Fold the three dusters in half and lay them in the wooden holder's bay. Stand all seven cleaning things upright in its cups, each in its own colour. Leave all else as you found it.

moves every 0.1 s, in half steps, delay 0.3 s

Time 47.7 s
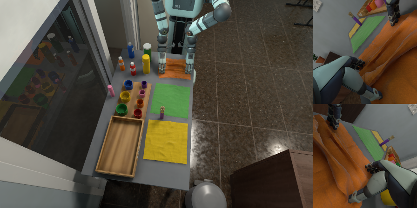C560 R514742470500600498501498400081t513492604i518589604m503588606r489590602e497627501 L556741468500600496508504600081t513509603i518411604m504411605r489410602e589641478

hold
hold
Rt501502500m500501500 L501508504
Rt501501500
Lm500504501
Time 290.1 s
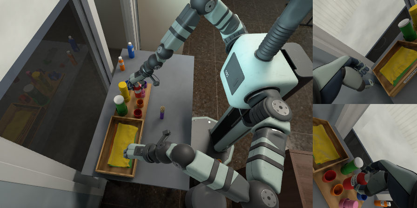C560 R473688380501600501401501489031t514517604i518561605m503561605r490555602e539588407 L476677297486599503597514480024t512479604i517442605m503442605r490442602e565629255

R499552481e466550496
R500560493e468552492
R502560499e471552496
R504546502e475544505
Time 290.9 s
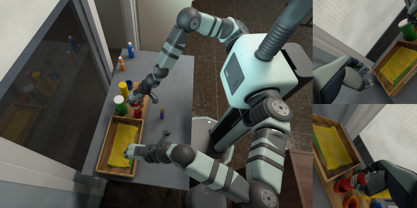C560 R471707369500600500401500484031t514517604i518561605m503561605r490555602e528605406 L476677297486599503597514480024t512479604i517442605m503442605r490442602e565629255

R504498502
hold
R502500503
R503504505
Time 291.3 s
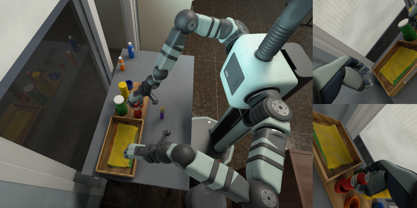C560 R471708369500600500401500484031t514517604i518561605m503561605r490555602e528606406 L476677297486599503597514480024t512479604i517442605m503442605r490442602e565630255

R503506505
R505508504
R504510502
R504510502
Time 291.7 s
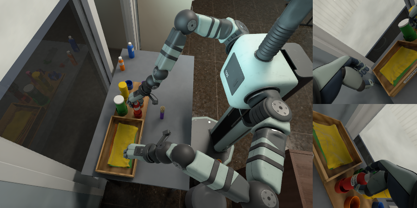C560 R472709370500600500401500484031t514517604i518561605m503561605r490555602e527606406 L476677297486599503597514480024t512479604i517442605m503442605r490442602e565629255

R502510503t500516497i499490498
R502508503
R501508502
R503508501
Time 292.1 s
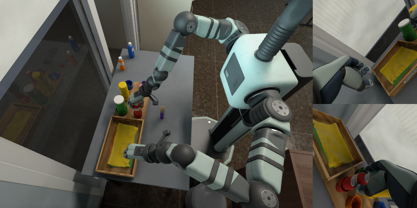C560 R472712370500600500401500484031t514517604i518561605m503561605r490555602e527608406 L476677297486599503597514480024t512479604i517442605m503442605r490442602e565629255

R504510502
R504510502
R501510502
R501508502
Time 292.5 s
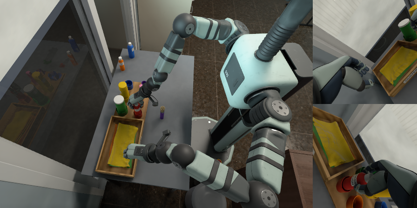C560 R472714370500600500401500484032t513517604i518561605m503561605r490555602e526610406 L476677297486599503597514480024t512479604i517442605m503442605r490442602e565629255

R502508503
R504508502
R503508501501500502500
R501508502
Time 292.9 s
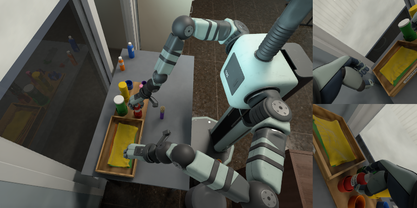C560 R472716370500600500401500484032t513517604i518561605m503561605r490555602e525612405 L476677297486599503597514480024t512479604i517442605m503442605r490442602e565629255

R502510503
R502510503
R502508503
R501504502
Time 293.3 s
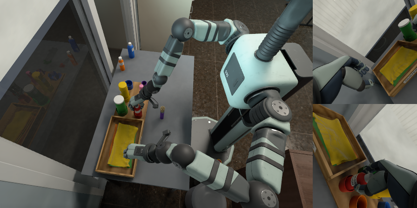C560 R472719370500600500401500484032t513517604i518561605m503561605r490555602e525614404 L476677297486599503597514480024t512479604i517442605m503442605r490442602e565629255

R503504501
hold
R502502503
R502502503
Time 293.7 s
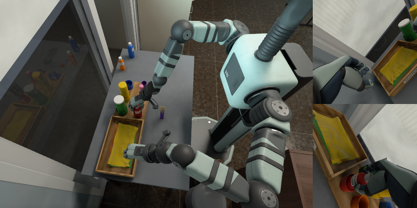C560 R472721370500600500401500484032t513517604i518561605m503561605r490555602e525615404 L476677297486599503597514480024t512479604i517442605m503442605r490442602e565629255

R502504503
hold
R504498502
hold
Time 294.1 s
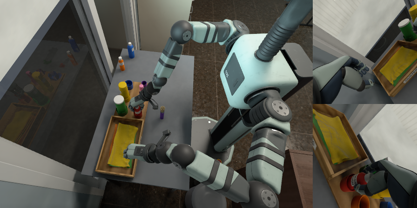C560 R472721370500600500401500484031t513517604i518561605m503561605r490555602e524616404 L476677297486599503597514480024t512479604i517442605m503442605r490442602e565629255

R501498502
hold
hold
hold
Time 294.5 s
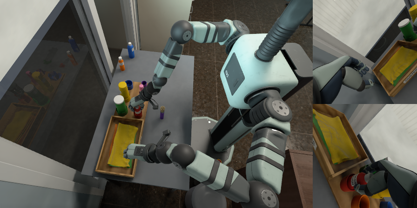C560 R472721370500600500401500484031t513517604i518561605m503561605r490555602e524615404 L476677297486599503597514480024t512479604i517442605m503442605r490442602e565630255

Rt500511498i500493499m500496499
Rt500503500i500498500m500499500
Rt500499500i500501500m500501500
Rr500501500
R504500502t500499500i500501500m500501500r500502500
Ri500501500m500501500r500502500
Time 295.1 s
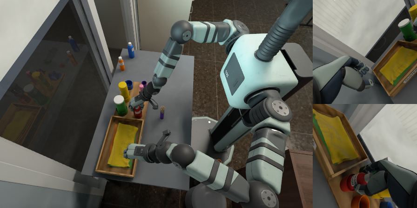C560 R472721370500600500401500484033t513516605i518561605m503562605r490555602e524615404 L476677297486599503597514480024t512479604i517442605m503442605r490442602e565629255

Rt500496500i500504500m500504500r500504500
Rt500494500i500507500m500507500r500510500
Rm500505500r500511500
R501498502m500503500r500509500
hold
